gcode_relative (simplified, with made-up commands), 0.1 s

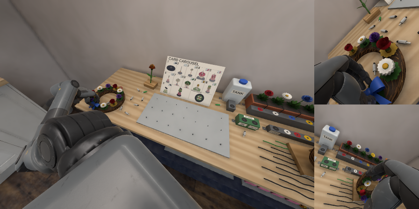R 520 -312 420, 0 0 -100, 100 0 0, 96, tips 17 -13 122, 29 106 123, 6 107 125, -18 107 121. L 136 734 69, -5 4 -100, -97 -23 4, 22, tips 17 -27 124, 25 -66 124, 6 -65 124, -13 -42 57. Base. Head 45 50. Camera 105 54 649, 46 46 -76, 71 -71 0

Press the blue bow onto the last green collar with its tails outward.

T2 G91 G1 X0.0 Y0.1 Z0.8 A0.0 B0.0 C0.0 S27.1
T2 M100 (ring) 0.1 1.0 1.6
